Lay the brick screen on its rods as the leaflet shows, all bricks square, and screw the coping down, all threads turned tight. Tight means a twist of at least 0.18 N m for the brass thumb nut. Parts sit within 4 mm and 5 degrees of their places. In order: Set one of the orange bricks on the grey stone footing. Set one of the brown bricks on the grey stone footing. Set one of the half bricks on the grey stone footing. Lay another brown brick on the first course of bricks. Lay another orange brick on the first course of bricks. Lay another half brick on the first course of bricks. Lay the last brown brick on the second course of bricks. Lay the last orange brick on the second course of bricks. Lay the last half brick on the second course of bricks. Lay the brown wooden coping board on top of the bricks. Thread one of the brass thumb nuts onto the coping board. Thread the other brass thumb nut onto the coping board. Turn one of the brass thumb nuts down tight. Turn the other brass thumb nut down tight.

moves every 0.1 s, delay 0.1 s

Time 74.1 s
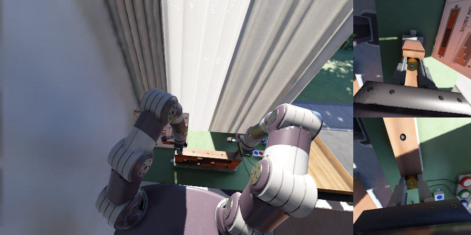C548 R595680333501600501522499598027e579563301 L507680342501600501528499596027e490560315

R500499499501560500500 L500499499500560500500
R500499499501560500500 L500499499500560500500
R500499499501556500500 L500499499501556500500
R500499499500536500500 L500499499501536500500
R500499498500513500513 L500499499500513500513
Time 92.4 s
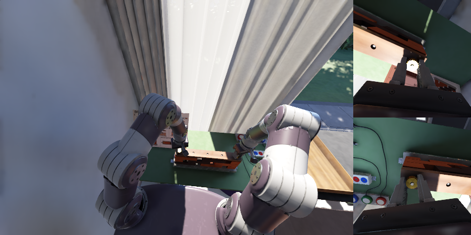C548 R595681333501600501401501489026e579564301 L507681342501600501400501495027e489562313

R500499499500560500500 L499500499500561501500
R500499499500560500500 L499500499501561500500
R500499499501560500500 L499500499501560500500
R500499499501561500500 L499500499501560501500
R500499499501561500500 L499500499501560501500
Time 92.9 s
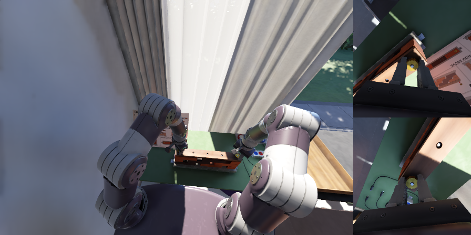C548 R595681333501600501447499585026e579564301 L507681342502600501452500588027e488562313

R500499499501560501500 L499500499501561501500
R500499499501560500500 L499500499501561501500
R500499499501560500500 L499500499501561501500
R500499499501560500500 L499500499501560500500
R500499499501561500500 L499500499500560500500
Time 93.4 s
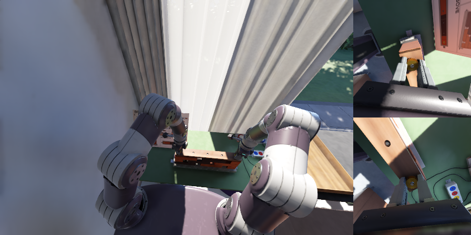C548 R595681333500600501553499585026e579564301 L507681342501600501559499581027e489563313

R500499499500560500500 L499500499501560500500
R500499499500547500500 L499500499501547500500
R500499499500523500500 L499500499500523500500
R500499499500506500514 L499500499500506500513
hold
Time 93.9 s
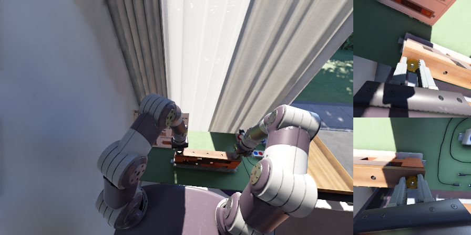C548 R595681333500600501599500514026e579564301 L507681342501600501600499507027e489563313

hold
hold
R499499499500487500500 L499499499500486500500
R499499499500463499500 L499499499500463500500
R499499499500446499500 L499499499500446499500
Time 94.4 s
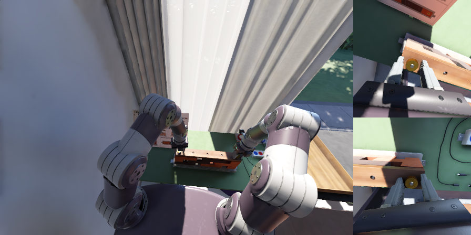C548 R595682333500600501598500520040e579564302 L507681342501600501599499514040e488563313

R498499499500440500500 L499499499500440499500
R499499499500439500500 L499499499500440500500
R499499499500439500500 L499499499500440500500
R499499499500440500500 L499499499500440500500
R499499499500440499500 L499499499500439499500
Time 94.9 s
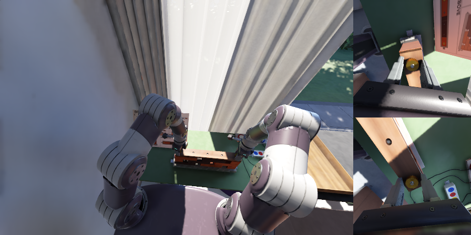C548 R595682333501600501540498592040e579564301 L507681342501600501546498589040e489563313

R499499499500440499500 L499499500500439499500
R499499500500440500500 L499499499500440500500
R499499500500440500500 L499500499500440500500
R499499499500439499500 L500500499500440499500
R499499499500439499500 L499499499500440499500
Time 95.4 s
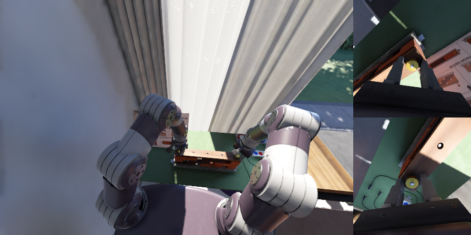C548 R595682333500600502435499576040e579564301 L507681342500600502440499580040e489563312

R499499499499440499500 L499499499500440499500
R499499499499440499500 L499499499500439499500
R499499499500440500500 L499499499500439499500
R499499499500440500500 L499499499499440500500
R499499499500440500500 L499500499499440500500
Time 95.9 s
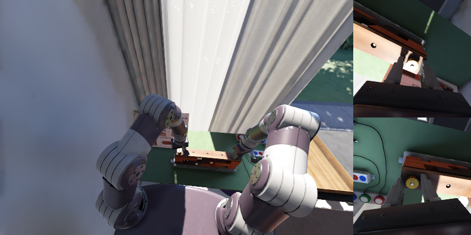C548 R595682333500600502407501463040e579564302 L507681342501600502405501469040e488563312

R499499499500439499500 L499500499500440499500
R499499499500440499500 L499499499501440499500
R499498499500440500500 L499499499500440500500
R499498499500440500500 L499499499500440500500
R499499499500440499500 L499499499500440500500
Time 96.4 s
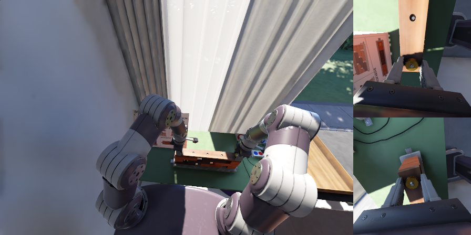C548 R595682333500600501493501400040e579564302 L507681342500600501486501401040e489563312

R499499499500439499500 L499499499500440499500
R499499499500453500460 L499500499500453499460
R499499499500477500500 L499500499500477500500
L499499499500494500500
hold
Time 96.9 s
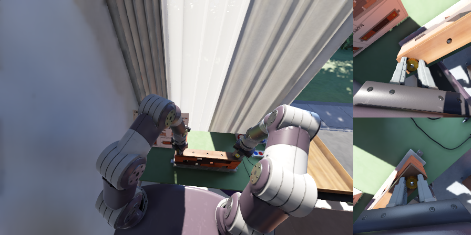C548 R595682333500600501572501431027e579564302 L507681342501600501567500426027e488563312

R500499499500514500500 L499499499500513500500
R500499499500538500500 L499499499500537500500
R500499499500555500500 L499499499500554500500
R500499499501560500500 L499499499500560501500
R500499499501560500500 L499499499501561501500
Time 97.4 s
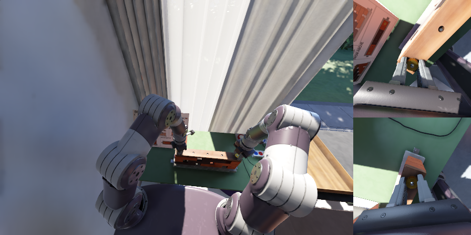C548 R595682333500600501533501406027e579564302 L507681342501600501527501404027e488563312

R500499499500561500500 L499499499501560500500
R500499499500561500500 L499499499500560500500
R500499499501561500500 L499499499500561500500
R500499499501561500500 L499499499500561500500
R500499499500561500500 L499499499501560500500
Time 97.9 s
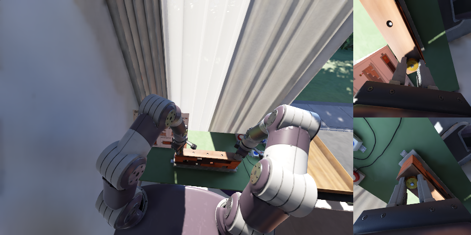C548 R595682333500600501430501429027e579564301 L507681342501600501425501434027e488563312

R500499499500561500500 L499499499501560500500
R500499499501561500500 L499499499500560500500
R500499499501561500500 L499499499500560501500
R500499499500561500500 L499500499501561501500
R500499499500561500500 L499500499501561501500
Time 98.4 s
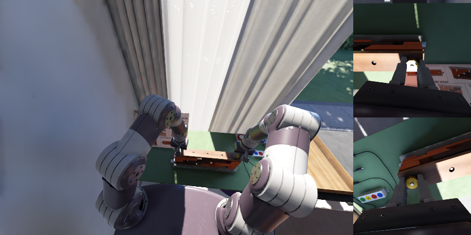C548 R595682333501600502406500533027e579564301 L507681342501600501408501539027e488563312

R500499499501560500500 L499500499501560501500
R500499499501560500500 L499499499500560501500
R500499499501560500500 L499499499501561501500
R500499499501561500500 L499499499501561501500
R499499499501561500500 L499499499501561500500
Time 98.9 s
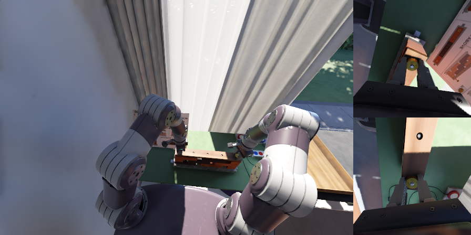C548 R595682333501600501488499599027e579564301 L507681342501600501495499600027e488563312

R499499499501561500500 L499499499500560500500
R499499499501561501500 L499499499500561500500
R499499499500561501500 L499499499500562500500
R499499499500561500500 L499499499501562500500
R499499500500548499500 L499500499501548500500
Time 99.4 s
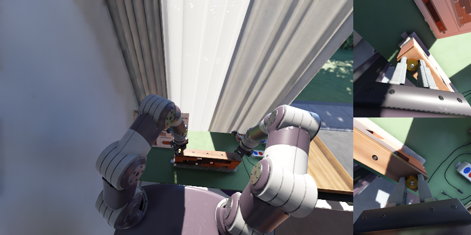C548 R595682333500600501584499554028e579564302 L507681342501600501588499548027e488563313

R500499500500524500500 L499500499500524500500
hold
L499499499
hold
L499499499501506500500
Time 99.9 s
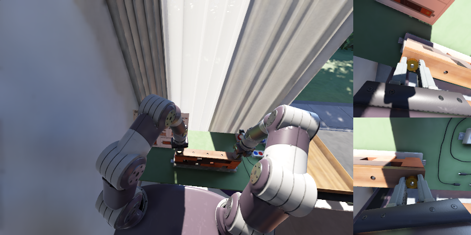C547 R595682333500600501599500514027e579564302 L507681342501600501600499507027e488563313

R500499500501501499500 L499499499501515500500
L499499499500517500500
hold
hold
hold
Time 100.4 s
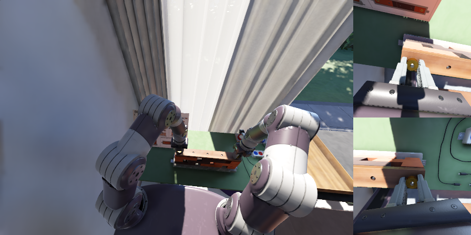C547 R595682333500600501599500513027e579564302 L507681342501600501599499490027e488563313

R500499500500500500517 L499499499500501500518
hold
R499499499
hold
R499491498 L499491499
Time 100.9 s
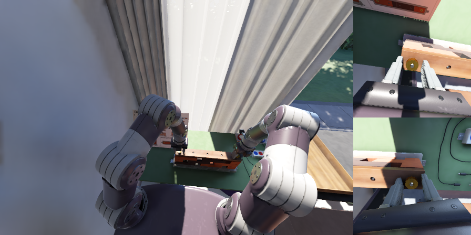C548 R595682333500600501599500513044e579564302 L507681342501600501599499489045e488563312

R499477498 L499477499500499500500
R499464494500500499514 L498464495500499500513
R497455487 L497456487
R497456483500500500519 L497457483500500500513
R497465481 L497465481
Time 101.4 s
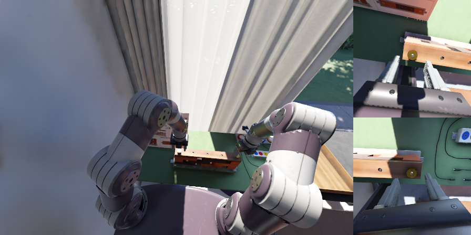C548 R595668331501600501599499513058e575555293 L507668339501600501599499490058e484554304

R498478486 L498477486
R498490494 L499490494
hold
hold
hold
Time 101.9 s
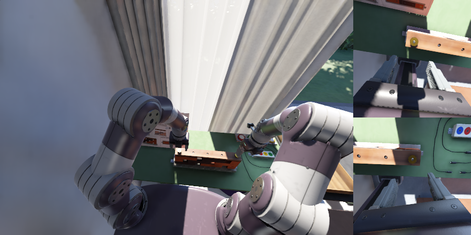C547 R594658326500600502599499513071e571548286 L506657334501600501599499490071e480547297

hold
hold
hold
hold
hold
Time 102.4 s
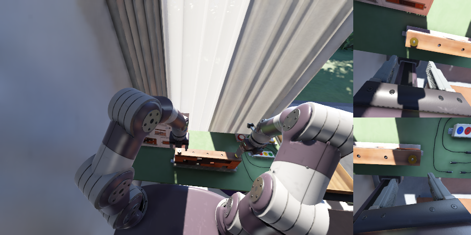C547 R594658326500600501599499513071e572548286 L506658334501600501599499490071e480547297

hold
hold
hold
hold
hold
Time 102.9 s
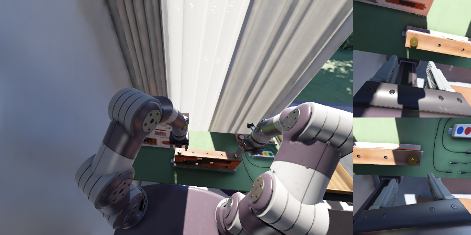C547 R594658326500600501599499513071e571548286 L506658334501600501599499490071e480547297

hold
hold
hold
hold
hold
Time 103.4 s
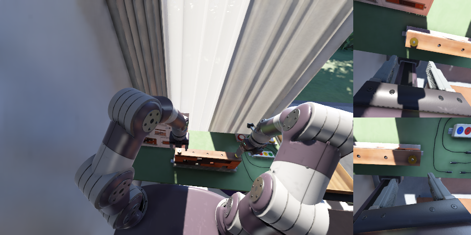C547 R594658326500600501599499513071e571548286 L506658334501600501599499490071e480547297

done
